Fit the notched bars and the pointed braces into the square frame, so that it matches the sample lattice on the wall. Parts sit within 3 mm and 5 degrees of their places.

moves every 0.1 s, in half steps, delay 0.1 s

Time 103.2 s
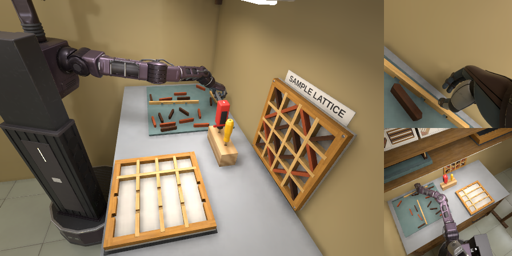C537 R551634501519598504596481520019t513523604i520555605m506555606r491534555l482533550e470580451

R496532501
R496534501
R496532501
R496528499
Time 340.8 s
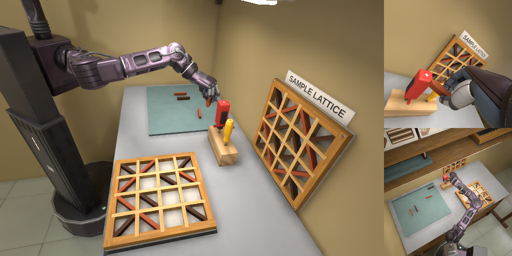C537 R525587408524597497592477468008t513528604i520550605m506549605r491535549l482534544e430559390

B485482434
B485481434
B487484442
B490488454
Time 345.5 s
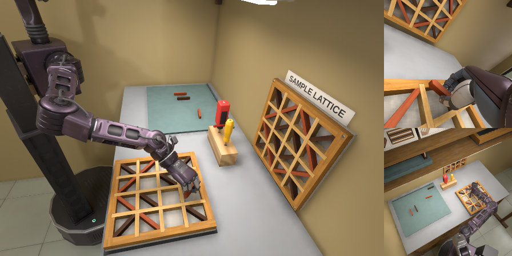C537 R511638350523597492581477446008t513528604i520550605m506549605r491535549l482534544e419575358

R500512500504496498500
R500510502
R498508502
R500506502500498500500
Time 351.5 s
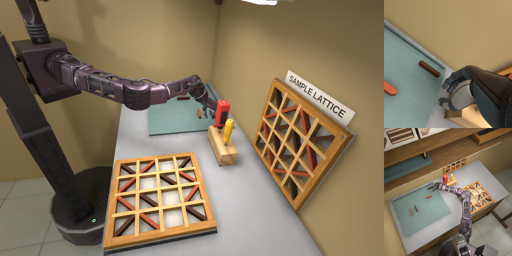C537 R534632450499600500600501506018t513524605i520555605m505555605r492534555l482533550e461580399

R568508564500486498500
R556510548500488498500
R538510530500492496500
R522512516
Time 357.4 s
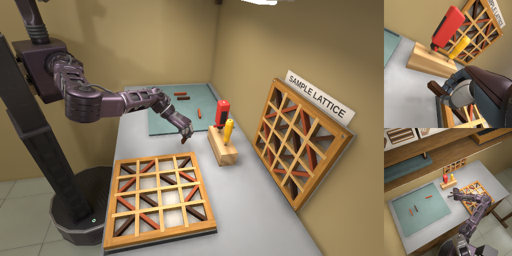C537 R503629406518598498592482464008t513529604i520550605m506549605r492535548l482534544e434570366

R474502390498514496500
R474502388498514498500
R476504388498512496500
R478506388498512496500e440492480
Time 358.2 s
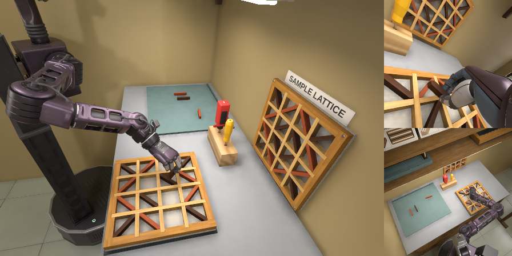C537 R495632361523597493583477449008t513529604i520550605m506549605r492535548l482534544e409564355

R490520420500508498500
R492524444
R496524472498502498500
R498518492
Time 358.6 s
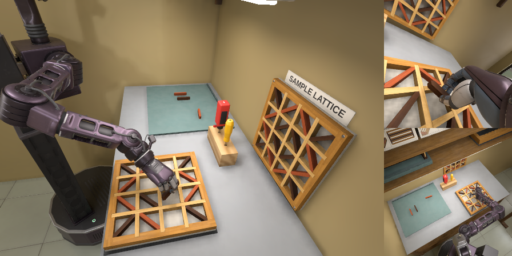C537 R493636346523597493581476446008t513529604i520550605m506549605r492535548l482534544e405565354

R500510504
Rt501508498i500497499
hold
hold
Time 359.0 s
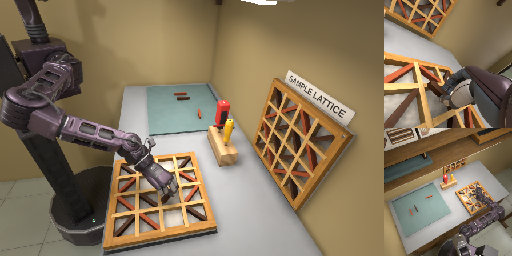C537 R493638346524597492580476446008t513529605i520550605m506549605r492535548l482534544e405568354

hold
hold
R502500504
R502500506
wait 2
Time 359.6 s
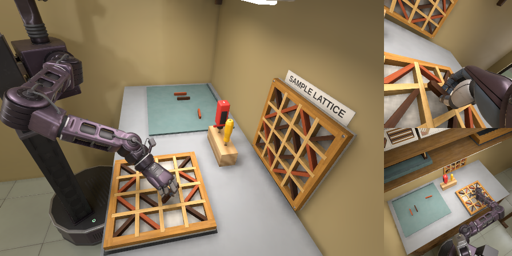C537 R493638346524597492580476446008t513529605i520550605m506549605r492535548l482534544e405568354

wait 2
R498502502496494498500
R496506502494488496500
R496508502
R498506502498496498500
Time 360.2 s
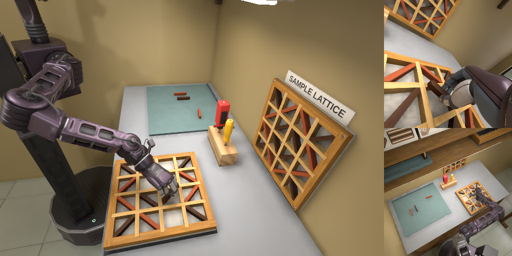C537 R493639346525596491581474448008t513529605i520550605m506549606r492535548l482534544e404569354

R498504500498500500500
R498502498496500502500
R498502498492500504500
R500504504490500508500
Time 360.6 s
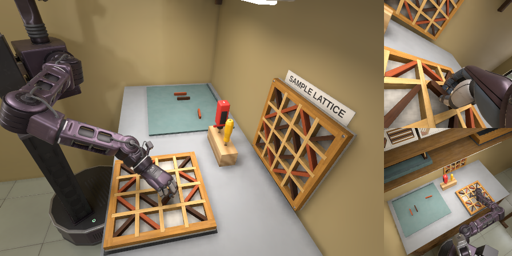C537 R492640345526596490583473451008t513529605i520550605m506549605r492535548l482534544e403570353

R500504506494500508500
R500502504500500510500
R502500500508500516500
R506500498514500524500
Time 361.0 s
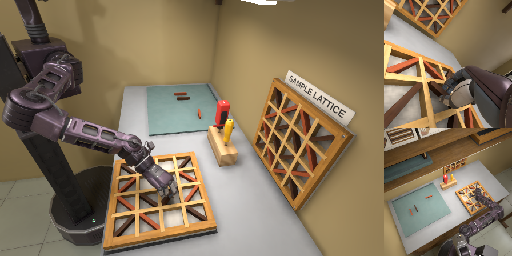C537 R492641346521597486584475452008t514529605i520550605m506549606r492535548l482534544e406568354

R506502498516500526500
R508502498516500524500
R504504500
R502508502
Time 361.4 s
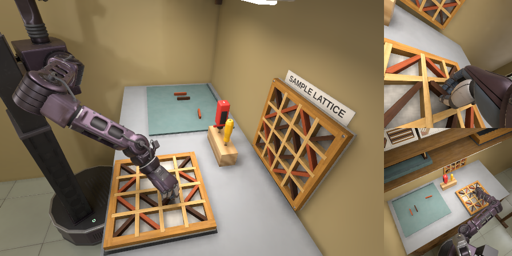C537 R493641345505600496587494451008t514529605i520550605m506550606r492535548l482534544e416558359

R500510504
R500512502
R500510502
hold
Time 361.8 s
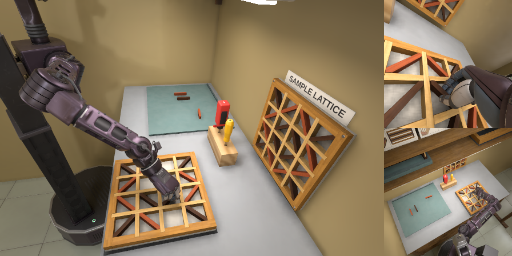C537 R493643345503600498587496451008t514529605i520550605m506549606r492535548l482534544e419558359

R500500504
hold
hold
Rt501506498m499496498
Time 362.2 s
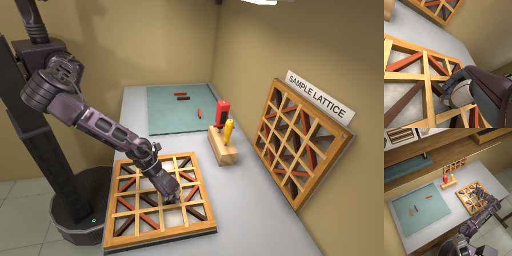C537 R493644345503600498587496451008t514529605i520550605m506549606r492535548l482534544e419559359

Rt500503499i500499499m500498499
Rt500499500i500501500m500501500
Rt500498500i500503500m500503500
Rt500496500i500505500m500505500
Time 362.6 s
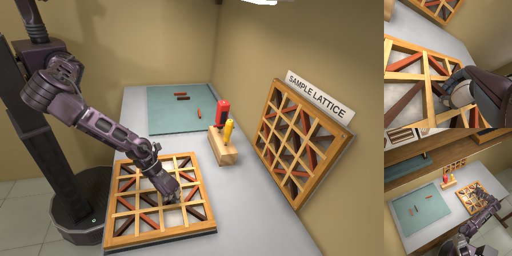C537 R493644345503600498587496451011t514528605i520551605m506550606r492535548l482534544e419559359

Rt500496500
Ri500502500m500503500r500500502l500500501
Rr500498503l500500503
Rt499499500r500499505l500499503
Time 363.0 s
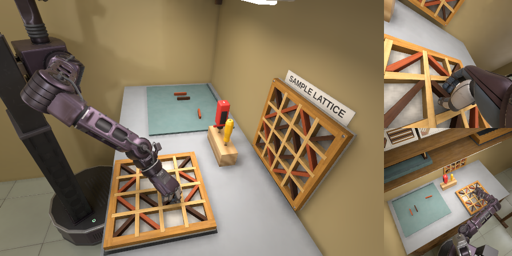C537 R493644345503600498587496451019t513524605i520556605m506555605r492535549l482534544e419559359

hold
Rr500501503l500500501
Rr500500502l500500501
R500496502l500500501
R498486502l501499502
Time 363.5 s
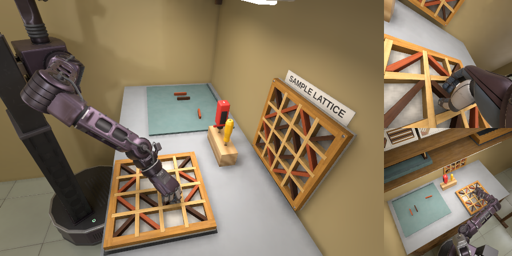C537 R493644345503600498587496451020t513523605i520555605m506555605r492534554l482534548e419559359

R498476504r500500501l501499502
R498462516500496500500l500500501
R500452534500488500500l500500501
R502454566500476500500
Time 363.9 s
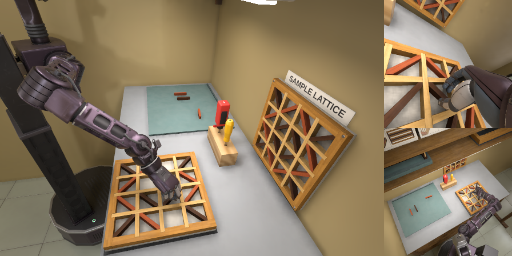C537 R493640346503600498587496451020t513523605i520555605m506555605r492534556l482533550e418556360

R504464596500464502500
R504478614502458502500
R502486618502456502500
R502492620502456500500
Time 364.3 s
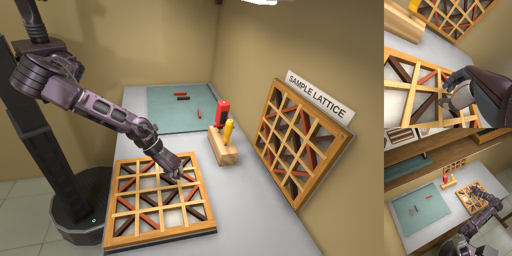C537 R494633362502600498596497471020t513523605i520555605m506555605r492534556l482533550e416550361

R502494620500456500500
R504498620500456500500
R504498618500456500500
R502500620502454502500
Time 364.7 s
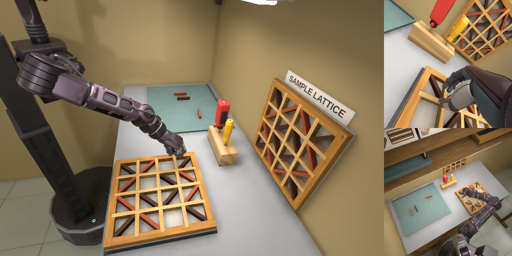C537 R494631385503600499600497500020t513523605i520555605m506555605r492534556l482533550e419549362

R502500620502456502500
R502500620500456502500
R502500618500456500500
R502500618500454500500
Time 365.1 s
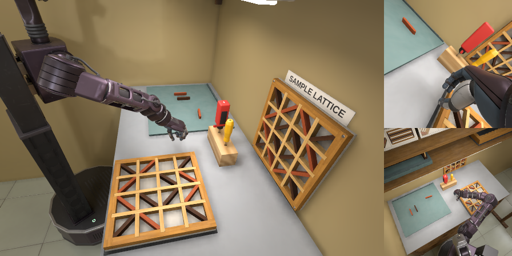C537 R495631408502600500595498530020t513523605i520555605m506555605r492534556l482533550e428551366

R502500618502456500500
R502500620502456500500
R502500618500456500500
R502500618500456500500
